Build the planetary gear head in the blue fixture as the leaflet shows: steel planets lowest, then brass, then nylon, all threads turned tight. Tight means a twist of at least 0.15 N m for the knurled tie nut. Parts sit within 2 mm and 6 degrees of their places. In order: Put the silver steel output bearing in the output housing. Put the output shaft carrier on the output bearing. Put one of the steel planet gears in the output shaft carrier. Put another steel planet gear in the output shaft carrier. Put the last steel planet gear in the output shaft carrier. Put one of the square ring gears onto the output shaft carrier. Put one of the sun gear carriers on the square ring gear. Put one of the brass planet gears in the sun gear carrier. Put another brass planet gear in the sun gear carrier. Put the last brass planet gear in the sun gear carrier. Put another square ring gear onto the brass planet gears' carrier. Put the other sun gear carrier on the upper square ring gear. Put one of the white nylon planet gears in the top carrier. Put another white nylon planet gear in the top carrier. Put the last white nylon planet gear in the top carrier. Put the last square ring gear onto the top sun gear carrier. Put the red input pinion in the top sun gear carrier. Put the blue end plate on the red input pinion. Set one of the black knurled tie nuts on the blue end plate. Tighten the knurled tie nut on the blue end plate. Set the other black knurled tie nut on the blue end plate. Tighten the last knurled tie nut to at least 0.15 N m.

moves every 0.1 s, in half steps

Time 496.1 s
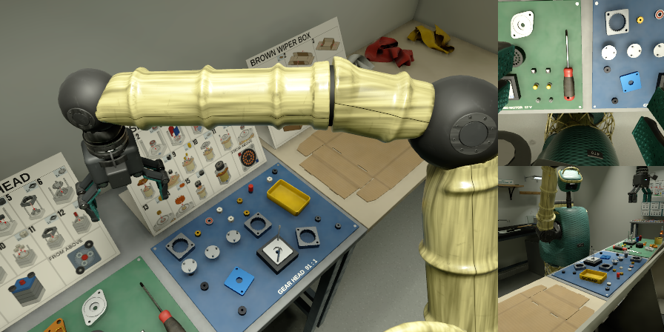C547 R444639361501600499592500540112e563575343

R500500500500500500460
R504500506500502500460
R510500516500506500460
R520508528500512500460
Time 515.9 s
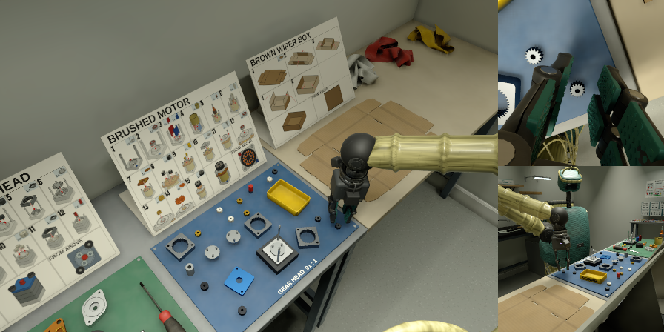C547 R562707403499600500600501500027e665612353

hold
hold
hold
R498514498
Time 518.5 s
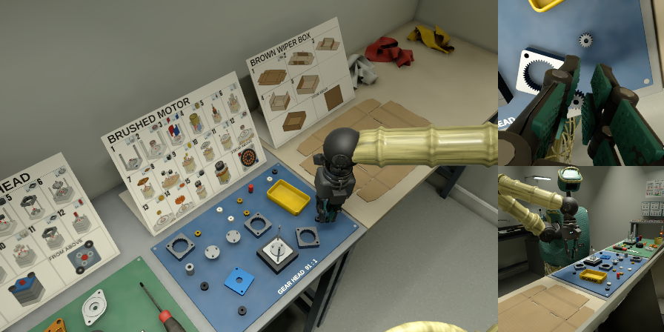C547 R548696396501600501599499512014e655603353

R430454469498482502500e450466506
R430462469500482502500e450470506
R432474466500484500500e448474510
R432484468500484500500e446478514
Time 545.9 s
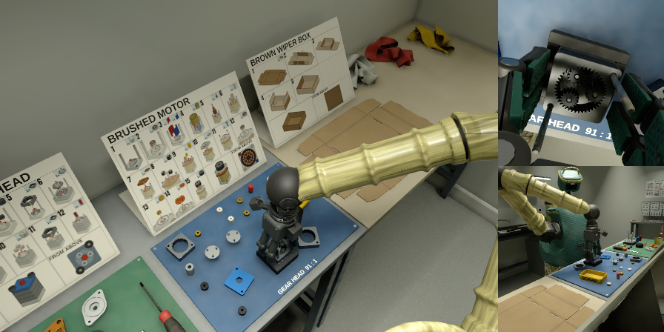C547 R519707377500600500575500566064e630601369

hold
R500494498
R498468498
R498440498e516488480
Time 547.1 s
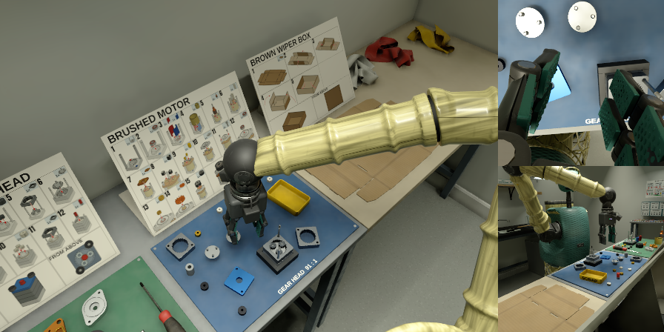C547 R495688377500600500596500527050e610586360

R404544501500552502500e378478499
R416552501500546502500e390488499
R434556500500536502500
R454554500500524502500
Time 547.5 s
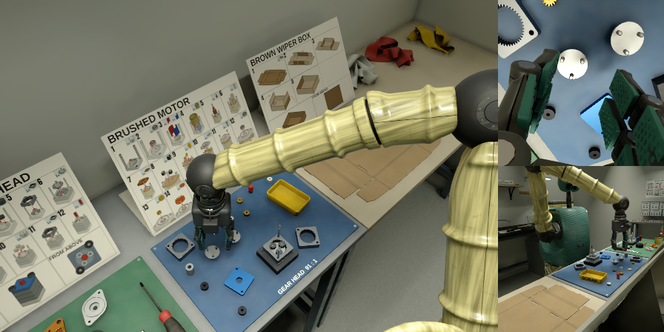C547 R479699377501600500600499497050e585583360

R476540500500512502500
R494526500
R502514500
hold
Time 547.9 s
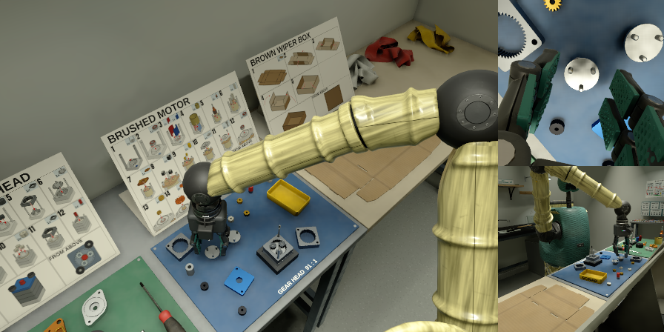C547 R477704377500600500600500493050e580584361

hold
hold
R500514498
R502530498e492510512
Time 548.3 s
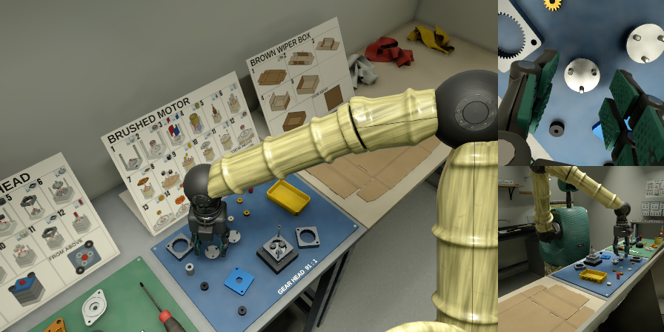C547 R477706377500600500600500494050e579584361

R502532500
R500524502
R500516500
R500510498
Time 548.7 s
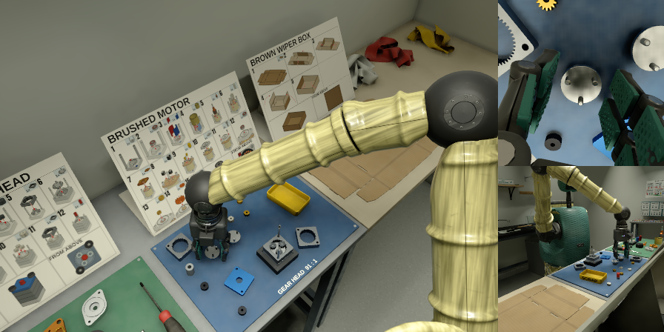C547 R477711377500600500600500494050e577586363

hold
R500502500
R500500500500500500479
hold
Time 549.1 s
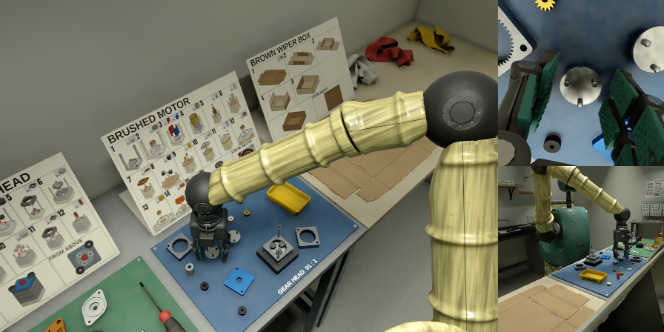C547 R477711377500600500600500494044e577586363

hold
R500500498
hold
hold
R500468500
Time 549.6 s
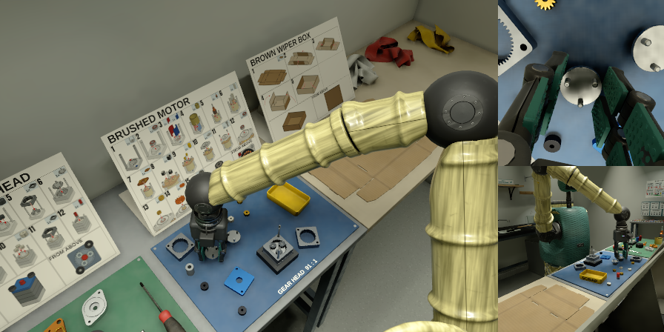C547 R477711377500600500600500494035e577586363

R502436500e532486484
R520416498e554482480
R540418498e568480476
R560422500e584480471
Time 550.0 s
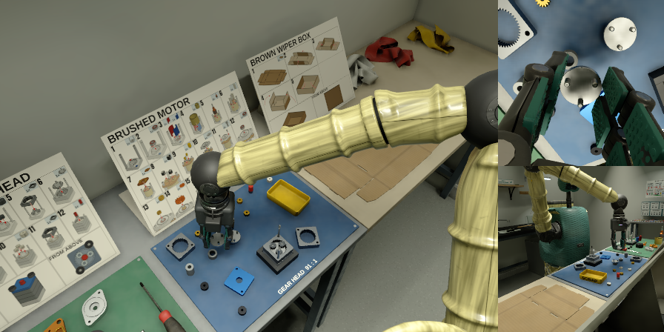C547 R483694377499600500600501494035e588582358

R574432499e592486471
R582450499e594494475
R582468499e588500479
R582486499e584504481
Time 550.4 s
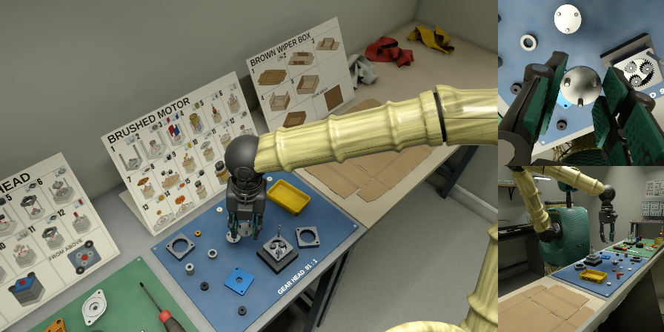C547 R500684377499600500600501494035e608580353

R580496499e578508483
R574506499500502498500e570512485
R566510500e560512488
R550510500e546510492
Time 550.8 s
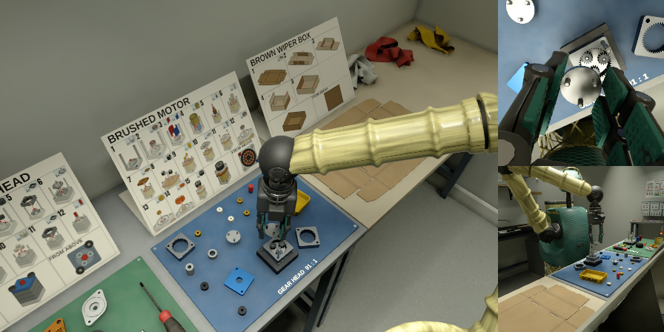C547 R515685377499600500600501493035e623583350

R534508500
R516506498
R504502498
hold
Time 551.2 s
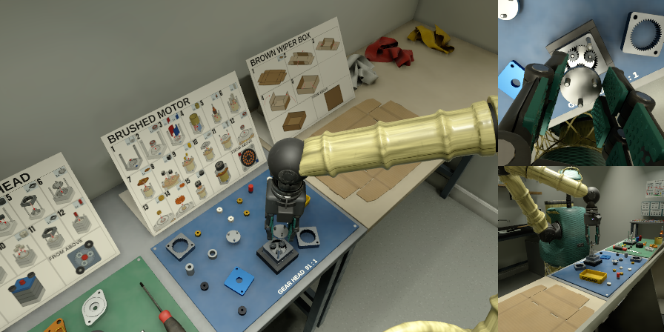C547 R519686377500600500600500493035e628584349

hold
R500506502
R498516504
R498536502
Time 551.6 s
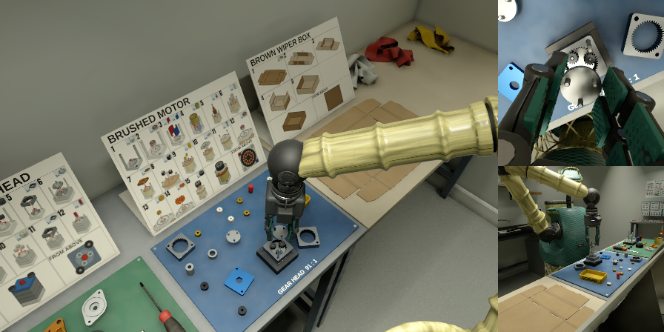C547 R519688377500600500600500493035e627584350

R500554502e486510522
R500552500
R500540500
R498526498
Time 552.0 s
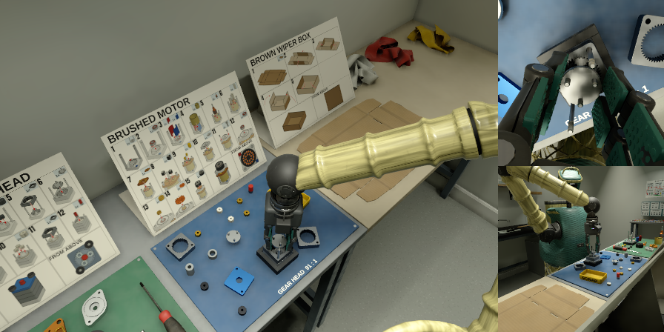C547 R519699377500600500600500493035e624585353

R498520498
R500516500
R502514500
R500512500
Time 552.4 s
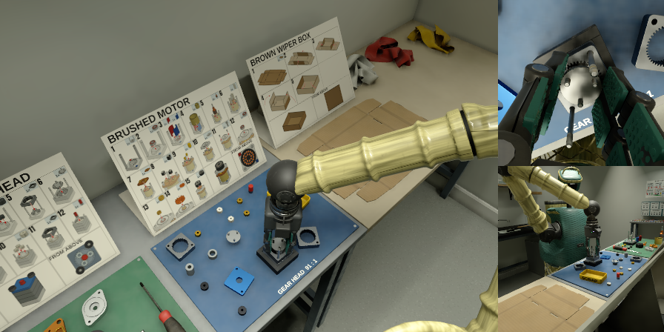C547 R519702377500600500600500493035e622585355

R498510498
hold
R500500500
Re506506506
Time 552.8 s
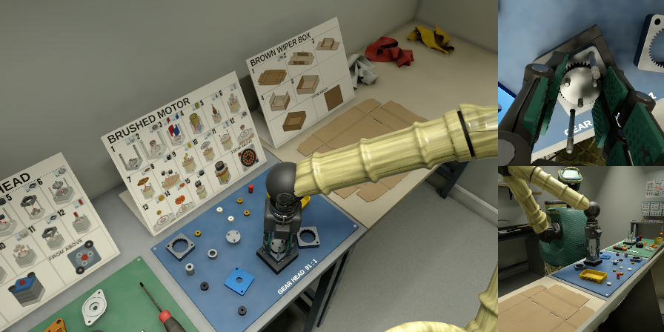C547 R519703377500600500600500493035e621585355

R500500500
hold
R500500498500500500510
R500500500500500500509
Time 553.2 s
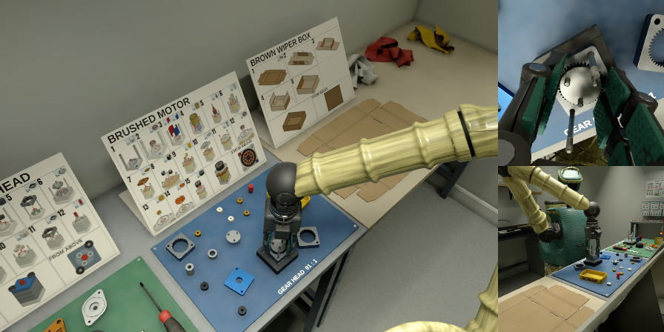C547 R519703377500600500600500493044e622586356

hold
hold
R498496498
R498474498
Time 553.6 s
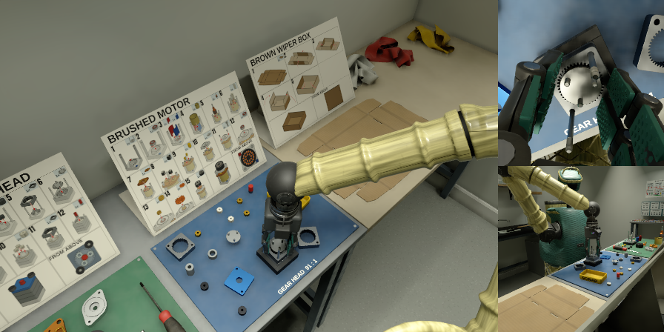C547 R519703377500600500600500493045e622586356

R500450498
R500436498e526494478
R498436502500498500482
R490448520500494500500
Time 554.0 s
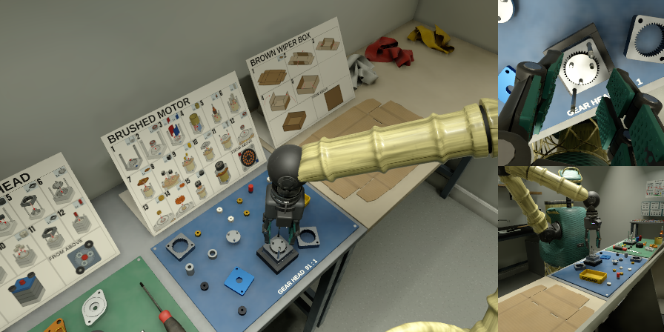C547 R519690378500600500600500494038e626585351

R480462536500490500500
R468482556500486498500e474514532
R461498570500482498500e462522548
R457516576500478500500e456526554
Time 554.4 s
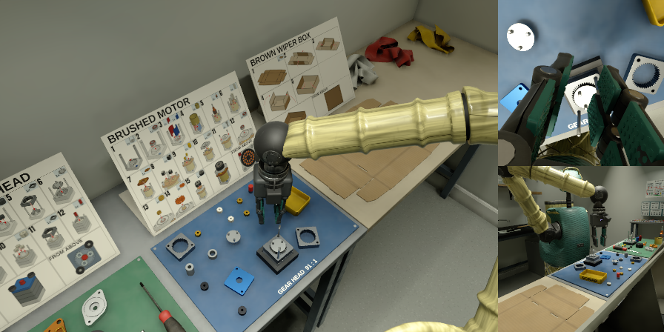C547 R512687390500600500600500505027e621587357

R459526574500478500500e456528554
R459534574502478500500e452532556
R457542576502478500500e450536556
R457548576502478502500e450540554
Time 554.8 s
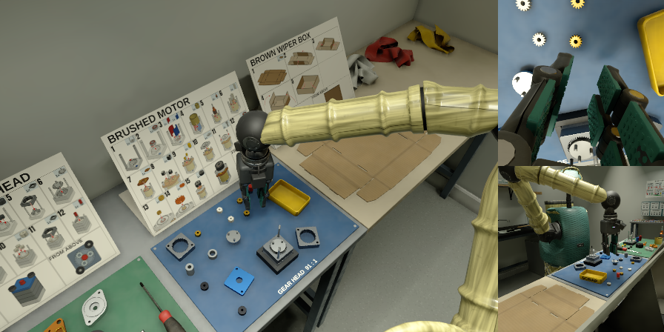C547 R502694406500600500598500522027e611594369

R459550574502480502500e450542552
R463548570502482500500e454542548
R466542562502484500500
R472530546502486502500
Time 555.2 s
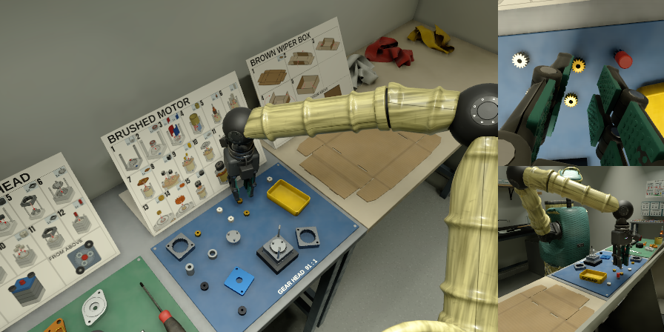C547 R495704421500600500594500534027e601603379

R480518530502490502500
R490508514
hold
R500500500500500500500
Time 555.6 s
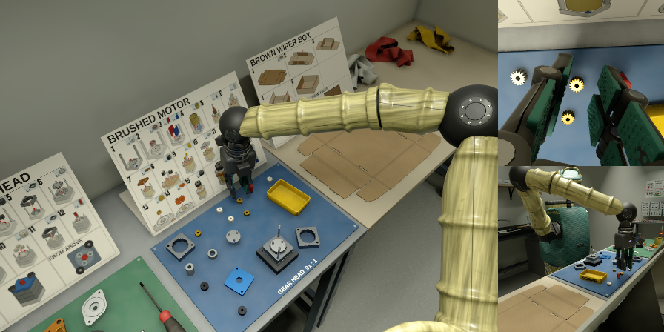C547 R493706424500600500593500537027e598605381

hold
hold
R500508498
R500516498
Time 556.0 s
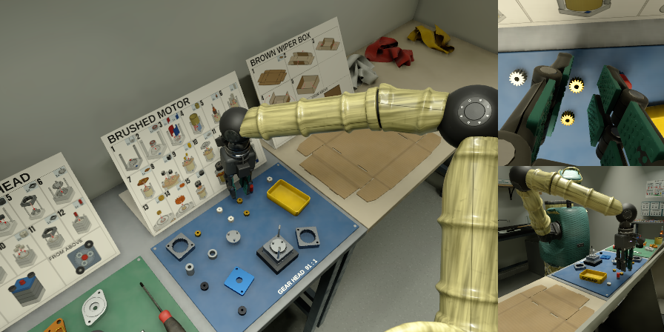C547 R493707423500600500593500537027e598606382

R498526500
R498530500
R498526500e498512510
R500516500
